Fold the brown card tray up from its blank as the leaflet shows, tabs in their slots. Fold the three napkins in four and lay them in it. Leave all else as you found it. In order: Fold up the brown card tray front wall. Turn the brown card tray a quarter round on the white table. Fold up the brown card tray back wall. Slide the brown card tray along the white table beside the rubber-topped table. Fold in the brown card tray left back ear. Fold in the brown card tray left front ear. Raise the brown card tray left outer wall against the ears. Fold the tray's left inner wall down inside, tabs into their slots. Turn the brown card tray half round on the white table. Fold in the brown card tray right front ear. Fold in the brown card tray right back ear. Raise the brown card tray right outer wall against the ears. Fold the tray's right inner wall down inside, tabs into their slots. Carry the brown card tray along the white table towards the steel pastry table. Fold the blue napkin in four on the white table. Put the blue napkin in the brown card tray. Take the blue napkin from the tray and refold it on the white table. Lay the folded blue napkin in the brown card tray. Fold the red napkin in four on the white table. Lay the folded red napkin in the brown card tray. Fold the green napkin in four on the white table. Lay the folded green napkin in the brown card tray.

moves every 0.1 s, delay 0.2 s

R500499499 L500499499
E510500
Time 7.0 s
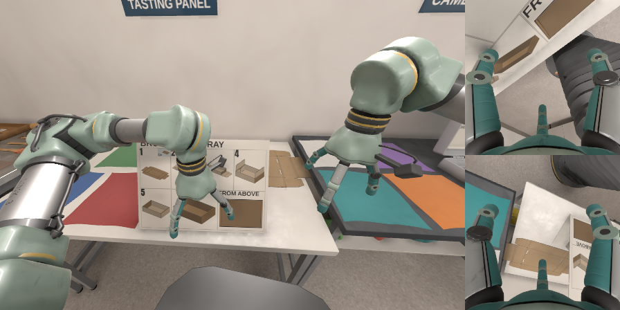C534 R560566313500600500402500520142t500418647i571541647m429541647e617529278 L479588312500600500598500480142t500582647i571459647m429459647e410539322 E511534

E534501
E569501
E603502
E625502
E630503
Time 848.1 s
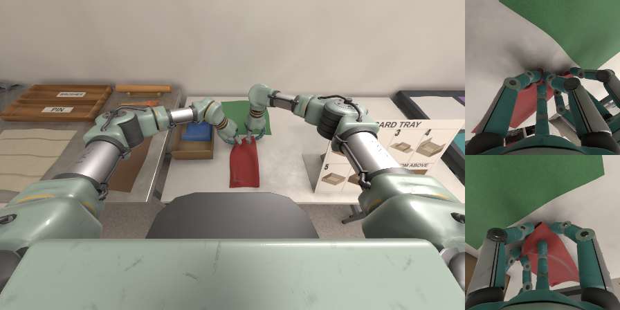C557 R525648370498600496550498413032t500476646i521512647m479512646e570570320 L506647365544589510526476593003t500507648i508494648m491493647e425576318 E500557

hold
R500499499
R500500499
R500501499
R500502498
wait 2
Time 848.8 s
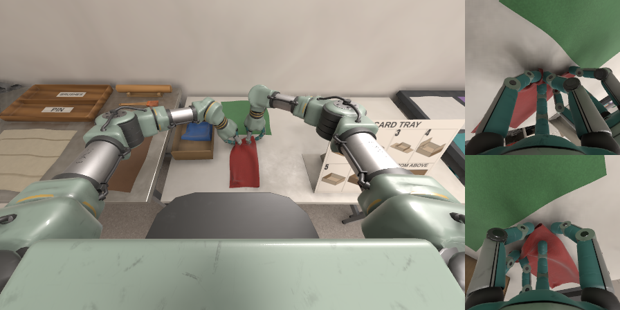C557 R525648370498600496549498413032t500476646i521512647m479512646e570570320 L506647365544589510526476593003t500507648i508494648m491493647e425576318 E500557

R500500499
R500501499
Ri501500500
R500501498
hold
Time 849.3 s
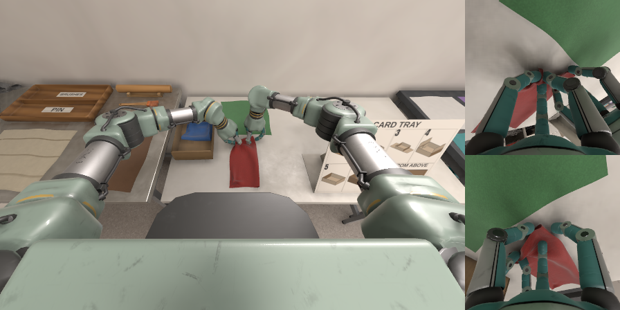C557 R525649370498600497549498413032t500476646i521513646m479512646e570571320 L506647365544589510526476593003t500507648i508494648m491493647e425576318 E500557

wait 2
Rt500503500i498498500m503498500
Rt500504500i497497500
R500501498500500500500t500504500m504498500
Rt500504500i497498500m504498500
Rt500504500i497498500m504498500
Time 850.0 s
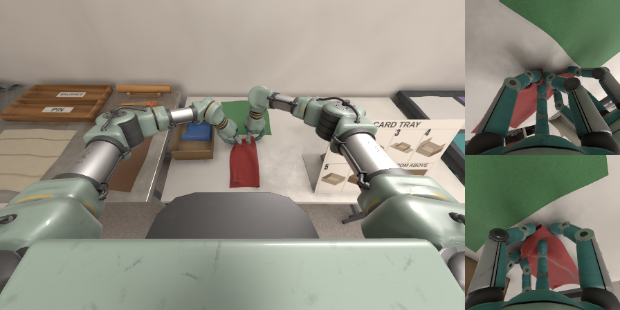C557 R525649370498600497549498413027t500479646i519511646m481511646e570571320 L506647365544589510526476593003t500507648i508494648m491493647e425576318 E500557

Rt500504500i497498500m504498500
R501502498t500504500i497498500m504498500
Rt500504500i496498500m505498500
Rt500504500m505498500
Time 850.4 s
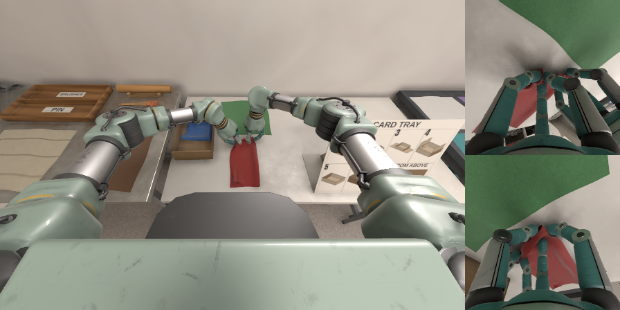C557 R525649370498600497549498413019t500483646i516509646m484509647e570571320 L506647365544589510526476593003t500507648i508494648m491493647e425576318 E500557

R502501498t500504500i496498500m501500500 Lm517511489
Rt500505500i496498500
Rt500505500i496498500
Rt500505500i496498500m500501500
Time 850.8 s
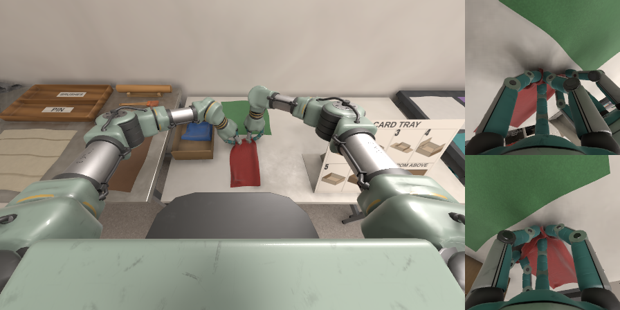C557 R525649370498600497549498413012t500488646i512507646m486507647e570571320 L506647365544589510526476593003t500507648i508494648m491493647e425576319 E500557

R501502498t500505500i496498500
Rt500505500i496497500
R501502498t500506500i495497500
R501502498t500503499i495496499
Rt500507496i492494495m508496497
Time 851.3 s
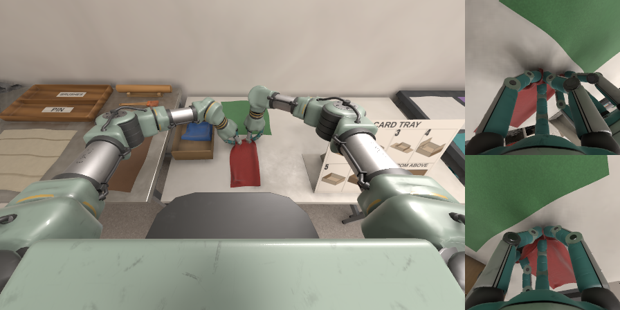C557 R525649371498600497549499413007t500492647i509506647m485508647e570571320 L506647365544589510526476593003t500507648i508494648m491493647e425576318 E500557

R501502498t500513493i486491491m514492493
Rt500517491i481488487m519490490
R501501497m516492491
Rt500516491
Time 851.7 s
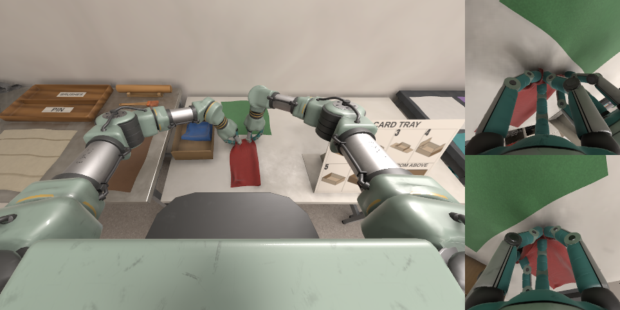C557 R525649371498600497549499413004t500493648i508506648m488506646e570571320 L506647365544589510526476593003t500507648i508494648m491493647e425576319 E500557

hold
hold
R500491497501500500500 L499490497501499500500
R499482496502500500500 L499482496502498500500
R498472495504500500500 L497474495
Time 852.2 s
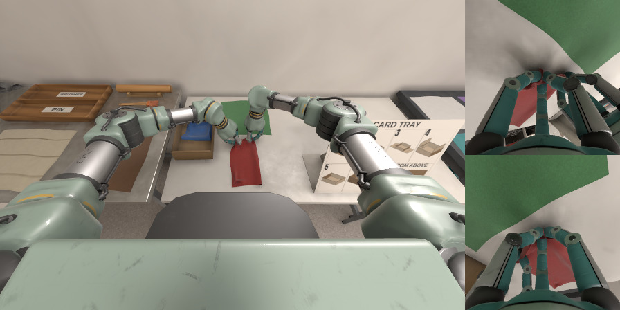C557 R525649370498600497549498413002t500494647i507506647m490505645e570571320 L506647365544589510526476593003t500507648i508494648m491493647e425576318 E500557

R498468494504499501500 L496471494502498501500
R496466493505499501500 L494469494502497501500
R494464493505499501500 L494467493502496501500
R492463492506499501500 L492466493503496501500
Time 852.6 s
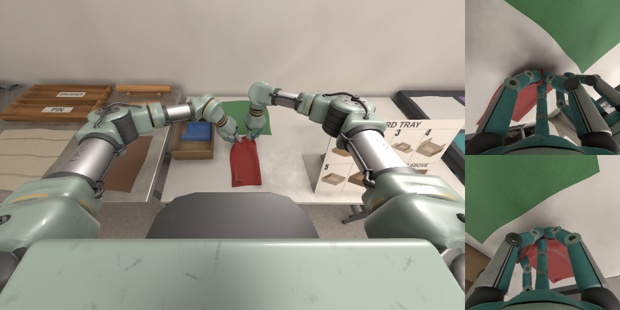C557 R524642369498600500550501413002t500494647i507507648m490505645e574567320 L506640364544589513525474594003t500507648i508494648m491493647e422572319 E500557

R491462492506499501500 L491464493503496500500
R491461491506499501500 L490464492503496500500
R490461491505499502500 L490463492503496500500
R490461491505499502500 L490464492503496501500
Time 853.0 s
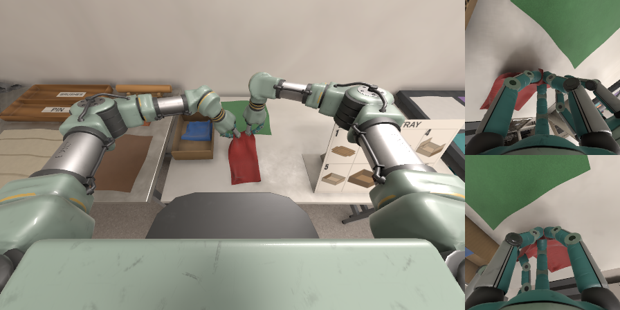C557 R522631367496600507551508414002t500494647i507507648m490505645e579560320 L503630362542589518521472594003t500507648i508494648m491493647e417566319 E500557

R490461492505499502500 L490464493503496501500
R490461493506499501500 L490464495502496501500
R489460496506499501500 L489463497502496501500
R488459500507499501500 L488462502503495501500
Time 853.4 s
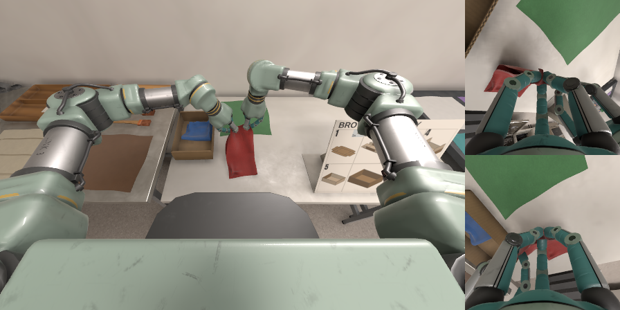C557 R518618365494599513551514415002t500494647i507507648m490505645e581552320 L500618360541589523516468593003t500507648i508494648m491493647e412559318 E500557

R487458504509499502500 L487461506504494501500
R486457509510498503500e494476501 L486461511505493501500
R486457512511498503500e493478501 L487460514506493502500
R486457514511498503500 L486460516506492502500
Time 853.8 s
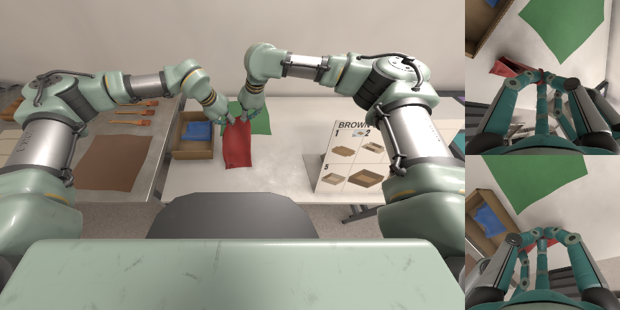C557 R515605365493598521552521417002t500494647i507507648m490505645e581544321 L496606361538588528511466593003t500507648i508494648m491493647e408551318 E500557

R486457514511498502500 L486459517506492502500
R486457515512498502500 L486459517505492501500
R485457514511498502500 L486460517505492501500
R485457514512498503500 L486459517505492501500
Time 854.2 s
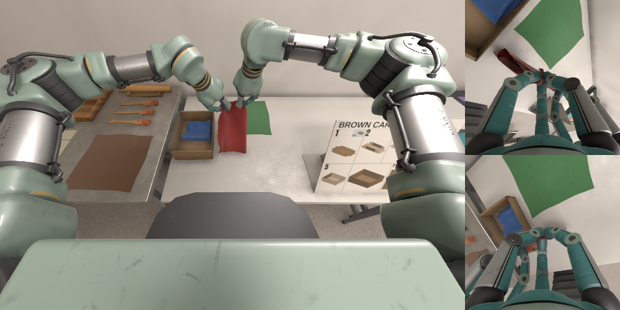C557 R510591370490594532553533422002t500494647i507507648m490505645e579537321 L491593366534587537504460591003t500507648i508494648m491493647e406543317 E500557

R486459513511499503500 L486462516506493502500
R491470509508499502500 L490472511504495501500
L495484505
R499494501 L499494500501499500500
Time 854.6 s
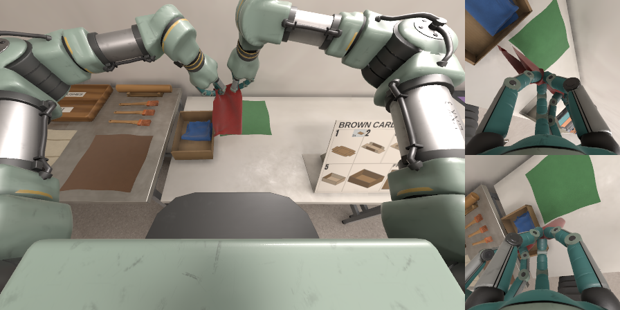C557 R505577376486589544554544428002t500494647i507507648m490505645e577531320 L487580373529585544497455589003t500507648i508494648m491493647e406535316 E500557

hold
hold
hold
hold
